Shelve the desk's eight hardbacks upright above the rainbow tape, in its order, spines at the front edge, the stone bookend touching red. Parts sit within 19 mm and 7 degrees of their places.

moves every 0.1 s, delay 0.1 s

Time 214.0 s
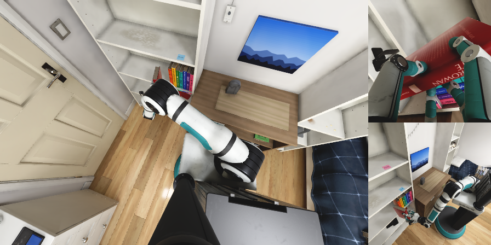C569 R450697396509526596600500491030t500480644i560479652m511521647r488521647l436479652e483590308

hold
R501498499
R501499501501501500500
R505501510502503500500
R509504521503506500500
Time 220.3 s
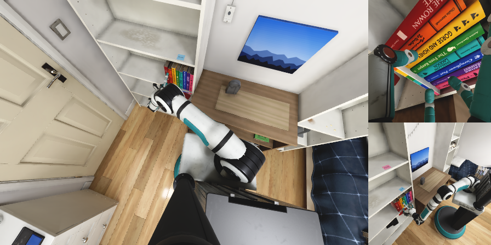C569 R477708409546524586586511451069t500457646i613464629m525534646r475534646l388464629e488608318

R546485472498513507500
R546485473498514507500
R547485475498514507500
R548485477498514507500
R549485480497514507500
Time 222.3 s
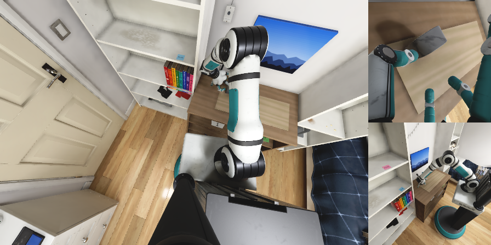C569 R581684401570571508503508400069t500457646i613464629m525534646r475534646l388464629e543561330

R517497520494510500500
R511499515496507500500
R506499508498504499500
R502499503499502499500
hold
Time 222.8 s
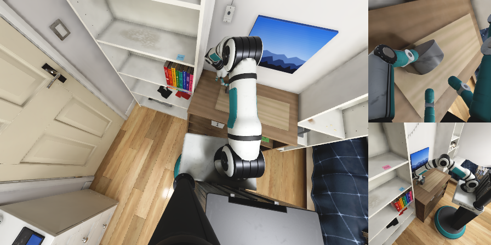C569 R588684409570571492488500401069t500457646i613464629m525534646r475534646l388464629e548572337

hold
hold
R512510498500502500500t500503500m498497500r502497500
R522521498500503500500t500504500m497496500r503496500
R526525497500503500500t500504500
R522520497501502500500t500504500m497496500r503496500
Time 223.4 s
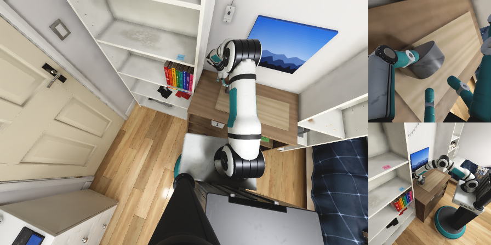C569 R593688409570570489485500401064t500460646i613464629m523532646r476532646l388464629e551577339

R517515496t500504500m497496500r503496500
R511510497t500504500m497496500r503496500
R507505498t500504500m497496500r503496500
R504502499t500504500m497496500r501499500
R502501499t500504500m497496500r499500500
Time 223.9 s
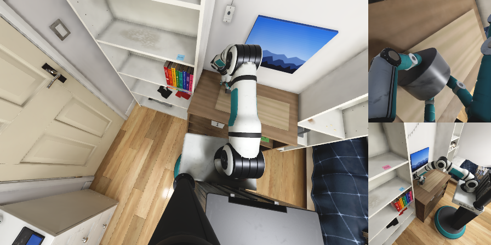C569 R600696408570570488483500401051t500466646i613464629m519527647r480528647l388464629e554582341

Rt500504500m501500500
Rt500504501r499500500
Rt500504498i499500501m496494497r504495498l500500501
R501499499t500515493i495501504m489485493r510486494l503501503
Rt500524485i494502505m484477487r515478488l506502505
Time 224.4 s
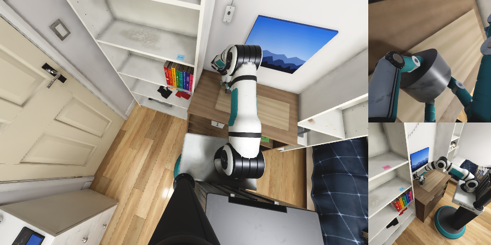C569 R600697408570570488483500401047t500471646i612464630m518526646r481528646l387463629e555582341

Rt500526484i494502505m484477486r515478487l506502505
Rt500527484i494502505m485477486r513478488l506502505
Ri494502505m486476487l506502505
Ri494502504m487476487r511478489l506502504
Ri494502504l506502504
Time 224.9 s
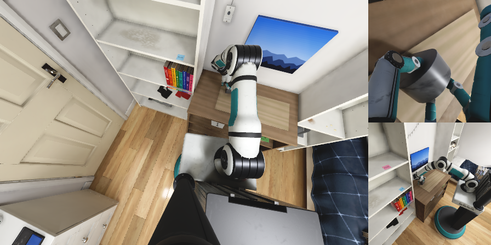C569 R600697408570570488483500401042t500472645i603466637m515525646r485526645l397466637e555582341

Ri494502504l506502504
Ri493502504m488477487r510479489l507502504
R500497498i494502504l507502504
R497489497500498500500i495502503m489476487l507502504
R491480495500495500500
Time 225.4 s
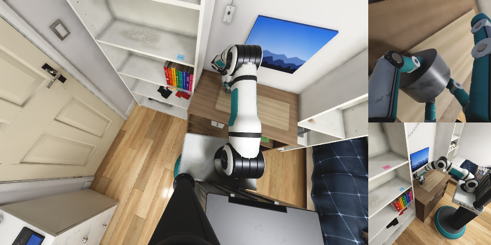C569 R600696408570570489484500401042t500471645i594469643m515524646r484525646l406469643e555582341

R480479491501490499500
R469482486501485498500m493475487l502501501
R464489483500482498500
R464492484501482499500i499500500m494474487
R465496483501482499500
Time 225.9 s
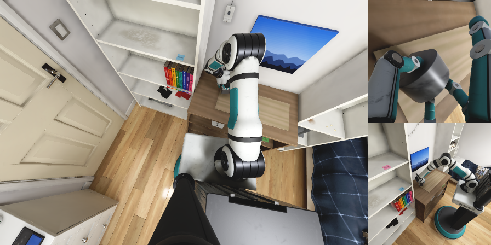C569 R587690402572569506508501400041t500471646i592470644m513525646r483524646l410471645e548569334

R465496483500482499500i499500500m495473487r511479489
R464496482500482498500i498501501r510479489
R463496482501482498500
R463496481501482499500
R463495482500482499500m496473487
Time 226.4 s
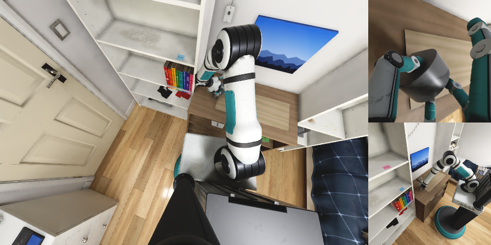C569 R567690394568567531541501409041t500470646i589471645m514524646r484524646l411471645e537559327

R463493482500482500500
R463491481500482500500
R463488480500482500500m496473487r508480489
R463487480500481500500
R463487481500481501500
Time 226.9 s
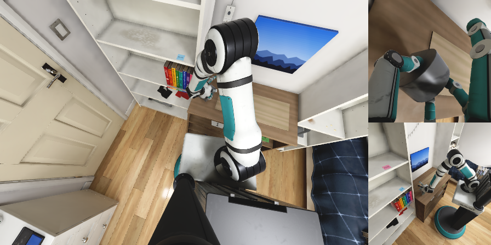C569 R547687386553567552570500428041t500470646i589471646m514524646r484524645l411471645e529551318

R463489481500482501500
R463494484499482501500m497473487r507480490
R464501487499482501500
R467513493498484501500
R472523498497486501500
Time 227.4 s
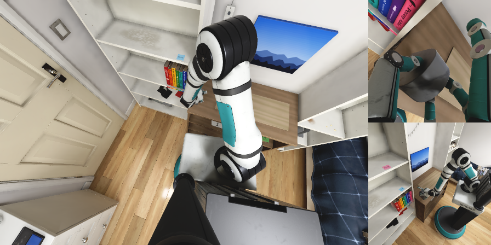C569 R526686379532568566590500456041t500470646i589471646m515523646r484523645l411471645e523546309

R481523501498490501500t500529483m498473487r506481491
R490516501499495501500
R497506500500498501500
R500499499
Rm499473487r505481491
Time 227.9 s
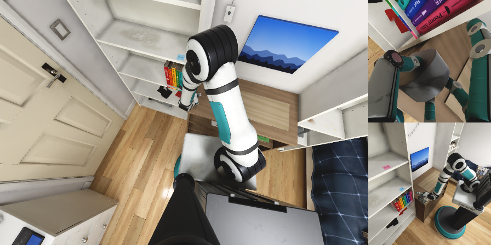C569 R518696379523571567595500467041t500470646i589471646m515523646r484523645l411471645e518553314

hold
hold
B501505500
Rm500472488r504481492 B502514500
R499496499500500500500 B504526500
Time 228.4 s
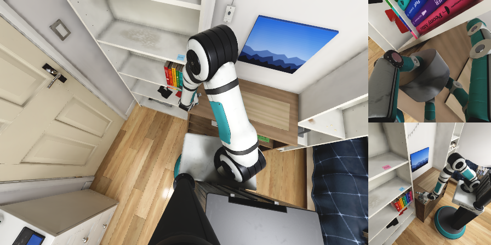C569 R518696379523571567594500467041t500470646i589471646m515523646r484523645l411471645e518553314

R498497499 B506536500
B508544500
B509551500
B510557500
Rm501472487r503481492 B511562500
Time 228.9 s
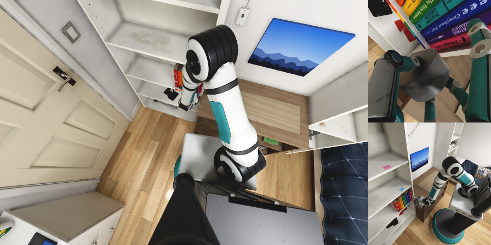C569 R518696379523571567595500467041t500470646i589471646m515523646r484523646l411471645e521553314

B511565500
B511567499
B511566499
B511564500
Rm501472487r501481492 B510560500
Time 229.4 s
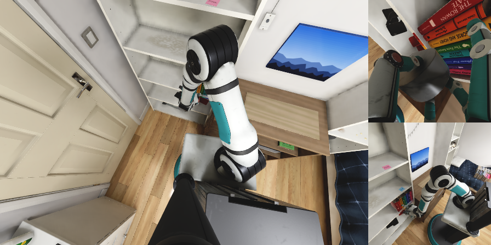C569 R519696379523571567594500467041t500470646i589471646m516523646r484523646l411471645e522553313

B509555500
B508548500
B507540500
Rt500530482m502472487 B505531500
B504521500
